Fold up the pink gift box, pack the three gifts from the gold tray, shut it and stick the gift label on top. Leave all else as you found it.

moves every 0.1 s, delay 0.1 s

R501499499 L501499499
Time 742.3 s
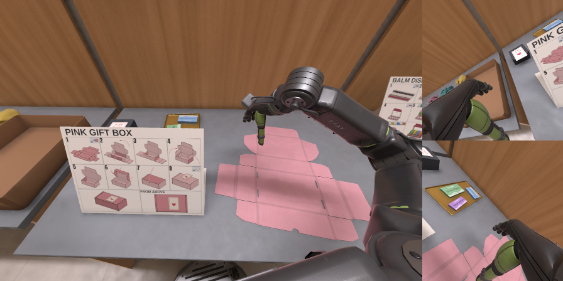C545 R537586347500600500476500597096t515488623i521606624m504606625r487607622l472604602e611569302 L355570295501600501524500403096t515512623i521394624m504394625r487393622l472396602e372548200

R501502499 L501501499
R501509499e500509500 L501508499e500509500
R501517499e500518500 L502517499e500518500
R501522499e500523500 L502522499e500522499
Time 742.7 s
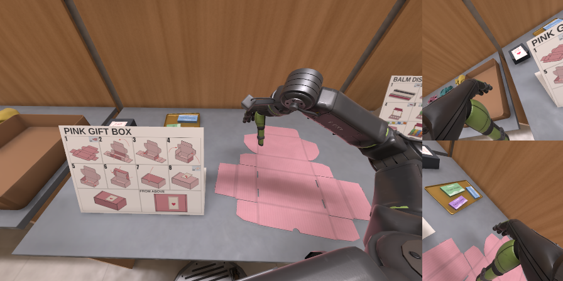C545 R537587347500600499476500597096t515488623i521606624m504606625r487607622l472604602e611569302 L355571294501600500524500403096t515512623i521394624m504394625r487393622l472396602e372548200

R501520499e501521499 L501519499e500520499
R501516499e500518500 L501515499e500519501
R502508500e500512501 L501507499e499514502
hold
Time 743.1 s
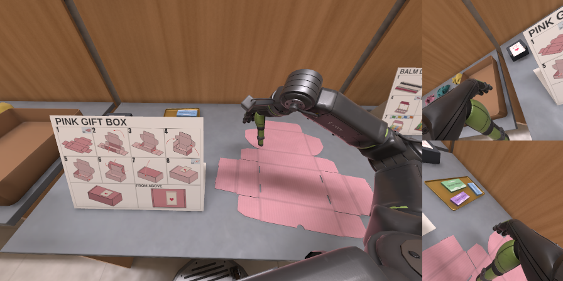C545 R538586347500600500476500597096t515488623i521606624m504606625r487607622l472604602e610569302 L355570294501600501524500403096t515512623i521394624m504394625r487393622l472396602e372548201

hold
hold
hold
hold
B498496498
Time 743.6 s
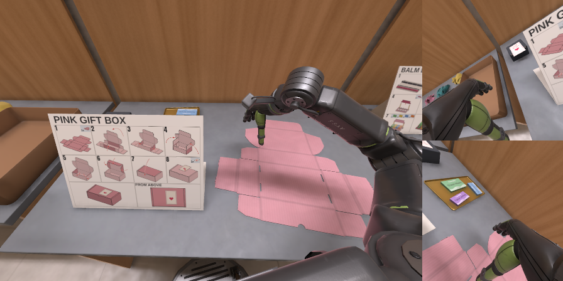C545 R538586347500600500476500597096t515488623i521606624m504606625r487607622l472604602e610569302 L355570294501600501524500403096t515512623i521394624m504394625r487393622l472396602e372548201

B493488493
B487478487
B481468482
B476459478
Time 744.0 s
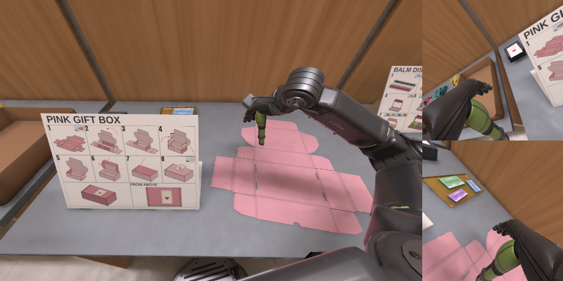C545 R539586347500600500476500597096t515488623i521606624m504606625r487607622l472604602e613569301 L356570294501600500524500403096t515512623i521394624m504394625r487393622l472396602e374548200

B472452474
B469448471
R499499499 B467445469
B467444469
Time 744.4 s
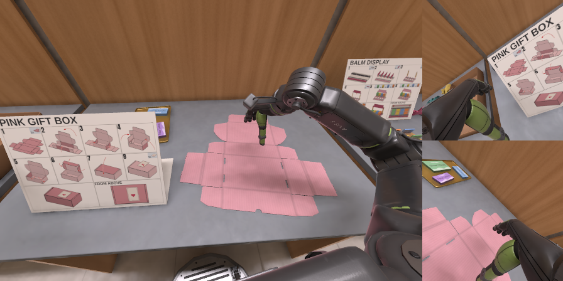C545 R538586347500600500476500597096t515488623i521606624m504606625r487607622l472604602e611569302 L355570294501600500524500403096t515512623i521394624m504394625r487393622l472396602e372548200

R499499499 B467445469
B468447470
B471451472
B475457476
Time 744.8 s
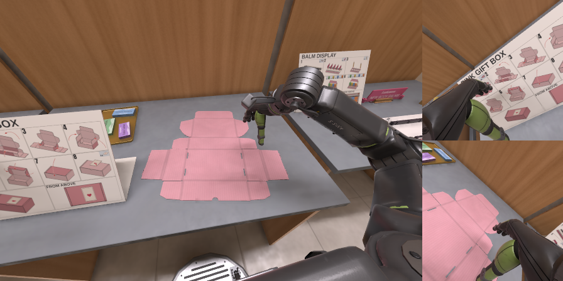C545 R537586347499600500476500597096t515488623i521606624m504606625r487607622l472604602e610569302 L354570294501600500524500403096t515512623i521394624m504394625r487393622l472396602e371548201

B479465480
B485475485
B491484491
hold
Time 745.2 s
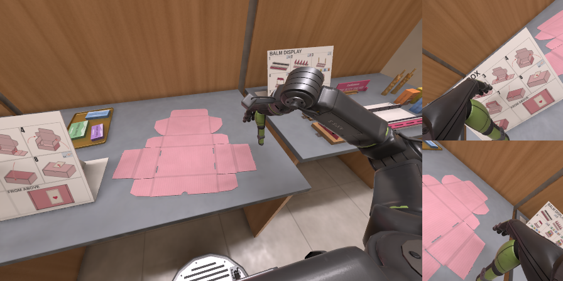C545 R537586347499600500476500597096t515488623i521606624m504606625r487607622l472604602e608569303 L354569294500600501524501403096t515512623i521394624m504394625r487393622l472396602e371548201

hold
hold
hold
hold
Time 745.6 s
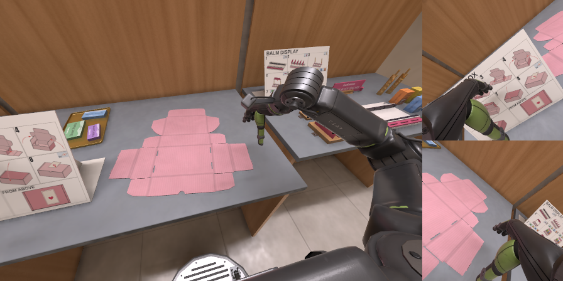C545 R538586347500600500476500597096t515488623i521606624m504606625r487607622l472604602e611569302 L355570294501600500524500403096t515512623i521394624m504394625r487393622l472396602e373548200

hold
hold
R499500499499499501500
R496502498498499503500
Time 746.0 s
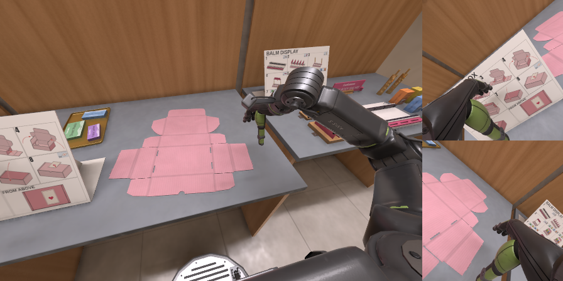C545 R537586347500600500476500597096t515488623i521606624m504606625r487607622l472604602e610569302 L355570294501600501524500403096t515512623i521394624m504394625r487393622l472396602e372548201

R493504497497498504500
R491506496496498506500
R488508494494497508500e501502498
R485508493493497510500e503502497
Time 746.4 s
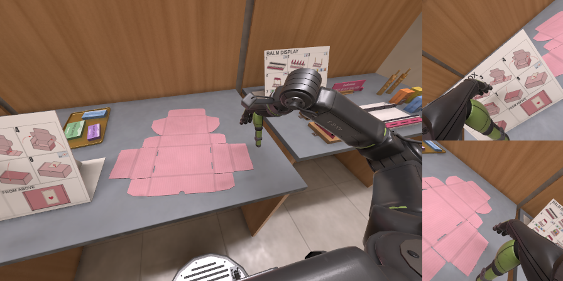C545 R533588346492599494473504596096t515488623i521606624m504606625r487607622l472604602e610571302 L355570294501600501524500403096t515512623i521394624m504394625r487393622l472396602e372548201

R483508492491497512500e502503497
R481508491489497514500e502505497
R478507490488498517500e502506496
R477505489487499519500e502507495
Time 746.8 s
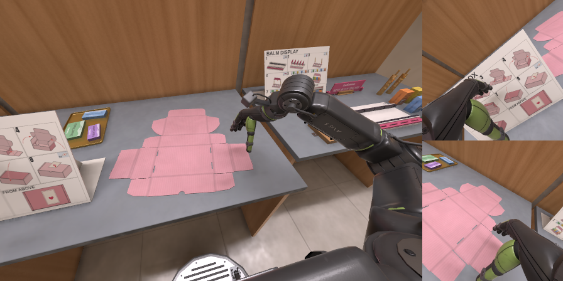C545 R524592342474594479467512594096t515488623i521606624m504606625r487607622l472604602e611572301 L355570294501600500524500403096t515512623i521394624m504394625r487393622l472396602e372548201

R476502489486500521500e503507494
R476499490484502523500e503507494
R477496492482504525500e502507494
R479492496481506526500e503507493
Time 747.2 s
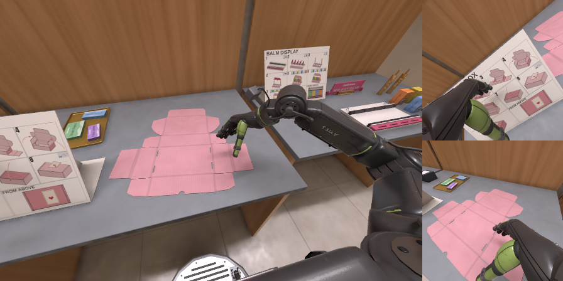C545 R511591336442570457462524590096t515488623i521606624m504606625r487607622l472604602e612576298 L355570294501600500524500403096t515512623i521394624m504394625r487393622l472396602e372548200

R481488501480508527500e503508493
R485486508479512528500e503508493
R490484516477515529500e503509492
R496482524476518530500e502509492
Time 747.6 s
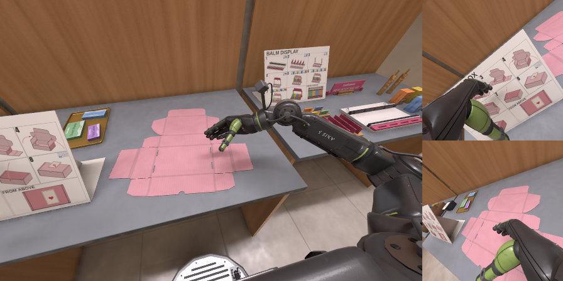C545 R503585338417531453464535587096t515488623i521606624m504606625r487607622l472604602e613579295 L355570294501600500524500403096t515512623i521394624m504394625r487393622l472396602e372548201

R501482532475521531500e501509493
R506483538473523531500e499510495
R511484542472524532500e497511497
R514484544470524534500e494511500
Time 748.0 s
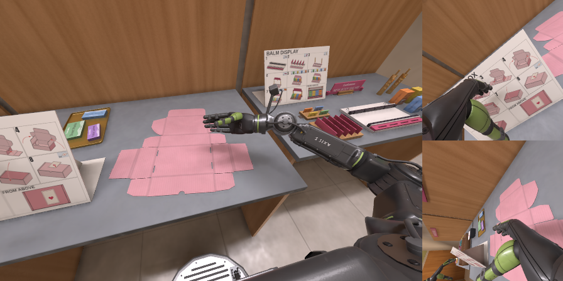C545 R503576354405475481471553579096t515488623i521606624m504606625r487607622l472604602e613584293 L355570294501600500524500403096t515512623i521394624m504394625r487393622l472396602e372548201

R514485543469523536500
R511484539467521538500
R506485533466517541500
R499487525466513543500e476513516
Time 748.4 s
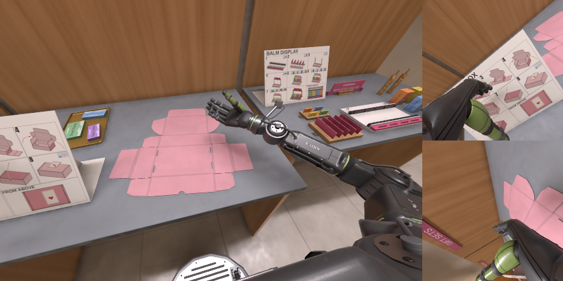C545 R510567376440430539455569557096t515488623i521606624m504606625r487607622l472604602e607590296 L355570294501600501524500403096t515512623i521394624m504394625r487393622l472396602e372548200

R492493519464510544500e473509519
R486499512463508544500e470505522
R481509506462507541500e468502523
R477520501461507538500e468498523
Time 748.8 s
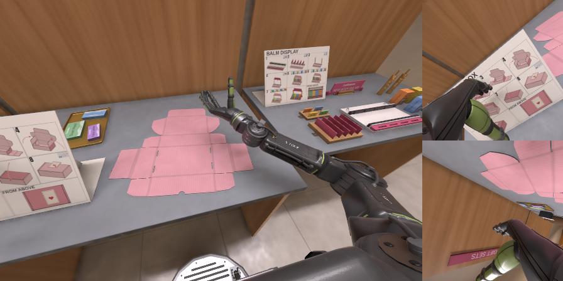C545 R506568384493443582420552530096t515488623i521606624m504606625r487607622l472604602e594593305 L355570294501600500524500403096t515512623i521394624m504394625r487393622l472396602e372548200

R478529496458508534500e470493522
R485534493457510529500e475487521
R494533493459512523500e482482519
R505527495463514519500e489480515
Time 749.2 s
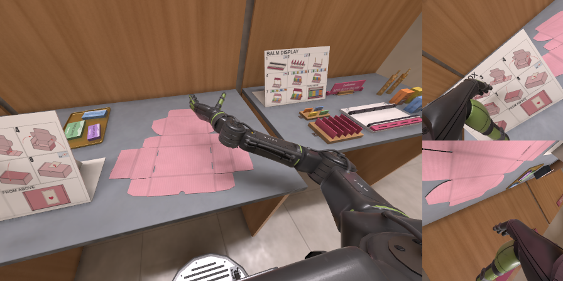C545 R500585382521504598406527519096t515488623i521606624m504606625r487607622l472604602e584588313 L355570294501600500524500403096t515512623i521394624m504394625r487393622l472396602e373548200

R514519498467515517500e497478511
R519513499470515516500e503476509
R523507500473516516500e506476507
R525502499474518516500e508476505
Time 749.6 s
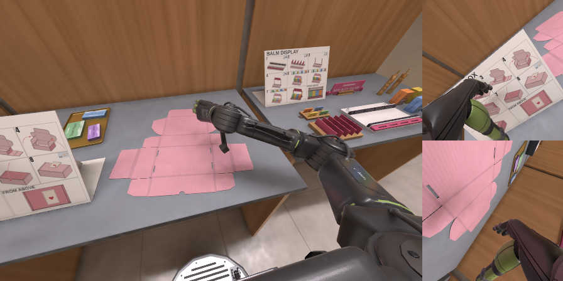C545 R506593381534547582406517529096t515488623i521606624m504606625r487607622l472604602e584578317 L355570294501600500524500403096t515512623i521394624m504394625r487393622l472396602e373548200

R524498497475520517500e508475504
R523496495475522518500e507476503
R521495492476524518500e507477502
R518493490478525517500e507478501
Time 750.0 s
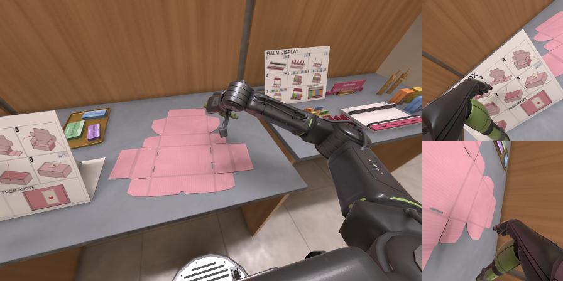C545 R517594378537584540418509557096t515488623i521606624m504606625r487607622l472604602e588567318 L355570294501600501524500403096t515512623i521394624m504394625r487393622l472396602e372548200

R516492489480525515500e505479501
R513491489482524513500e503481501
R511492489484523511500e504481500
R509492490486521509500e502485500
